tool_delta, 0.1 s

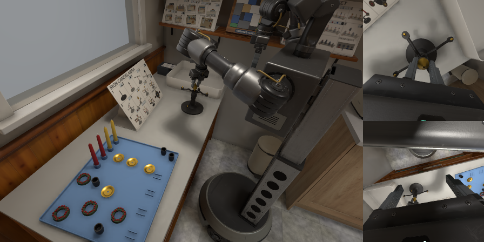R 353 304 803, 0 100 0, -38 0 -92, 110. L 135 582 1061, -11 97 23, 91 0 41, 29. Base. Camera 766, 5 64 77, 100 -8 0

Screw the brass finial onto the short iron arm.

R500500500 L499500504500500500490 B500500500
